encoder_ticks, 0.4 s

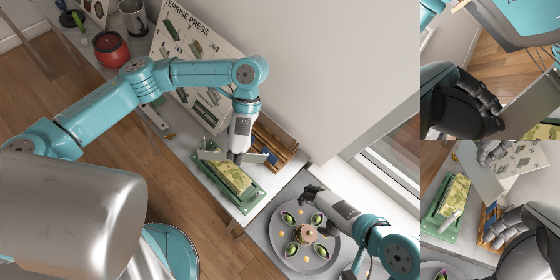R joints 89 64 -57 108 107 -79 -26, 481 -244 203, 0 0 -100, 35 94 0, 55, tips 15 12 124, 24 81 125, 6 82 125. L joints 97 12 -65 76 114 -98 -66, 461 -1 195, 1 -1 -100, 73 68 0, 0, tips 15 -41 124, 24 -55 125, 7 -55 125. Torso joints 214. Base. Camera 233 -136 788, 31 31 -90, 73 -68 2
3066,2773,1398,3273,3270,1152,1758,55,15,12,124,24,81,125,6,82,125,3147,2181,1305,2917,3350,930,1296,0,15,-41,124,24,-55,125,7,-55,125,214,0,0,2048

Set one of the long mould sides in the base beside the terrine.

3065,2772,1398,3273,3269,1153,1758,55,15,11,124,23,82,125,6,82,125,3231,2126,1150,2884,3485,855,1010,0,17,-55,119,23,-48,123,6,-48,122,215,0,0,2048
